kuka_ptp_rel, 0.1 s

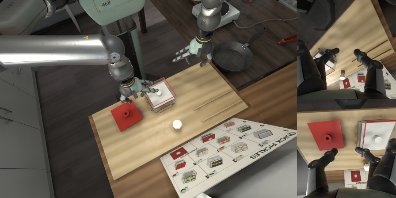R joints 103 31 -111 117 -70 4 83, 447 -111 148, -1 4 -100, -3 100 4, 46, tips 0 -33 145, 23 100 132, 0 31 147, -23 100 132. L joints 116 45 -124 125 -67 7 31, 429 223 167, -1 0 -100, 71 70 -1, 38, tips 0 29 145, 23 -101 131, 0 -27 147, -23 -103 129. Torso joints 807. Base. Camera 777 -137 761, -43 11 -90, 44 89 -10

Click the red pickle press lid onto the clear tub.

R: PTP_REL {A1 -0.52, A2 2.98, A3 -1.05, A4 0.39, A5 0.27, A6 -1.05, A7 -3.11}
L: PTP_REL {A1 -0.16, A2 -0.05, A3 -0.07, A4 -0.09, A5 0.10, A6 -0.15, A7 -0.05}
SET_torso({t1 1.2})
